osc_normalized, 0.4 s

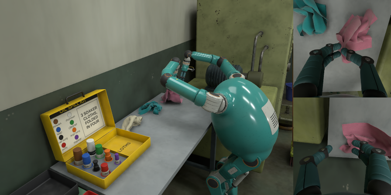R 565 -258 1018, 17 15 -97, -36 93 8, 49, tips 0 -34 146, 12 33 146, -12 32 147. L 549 -51 1010, 22 -4 -98, 12 -99 7, 0, tips 0 6 141, 12 -10 145, -12 -10 145. Base. Camera -412 1448 1643, 59 -72 -37, -79 -61 -6

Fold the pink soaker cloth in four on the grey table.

[-0.001, 0.049, -0.104, -0.025, 0.071, -0.235, 0.27, 0.000, 0.020, -0.003, 0.000, -0.013, 0.003, 0.000, -0.015, -0.003, 0.000, 0.000, 0.000, 0.000, 0.000, 0.000, 1.00, 0.000, 0.000, 0.000, 0.000, 0.000, 0.000, 0.000, 0.000, 0.000, 0.000, 0.000, 0.000]
